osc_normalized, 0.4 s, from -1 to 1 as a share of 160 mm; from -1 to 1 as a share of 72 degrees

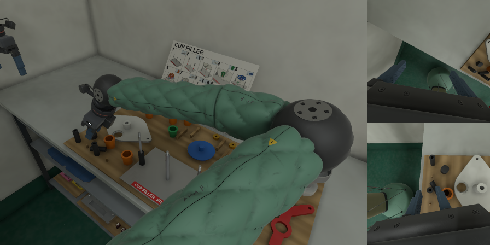R 636 14 120, 0 47 -88, 100 -1 0, 34. L 714 406 237, 0 0 -100, 0 -100 0, 110. Base. Camera 167 -450 647, 75 24 -62, 33 -94 4

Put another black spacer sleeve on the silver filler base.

[-0.009, 0.044, -0.162, 0.000, 0.000, 0.000, 0.37, 0.000, -0.001, 0.000, 0.000, 0.000, 0.000, -1.00, 0.000, 0.000, 0.000]
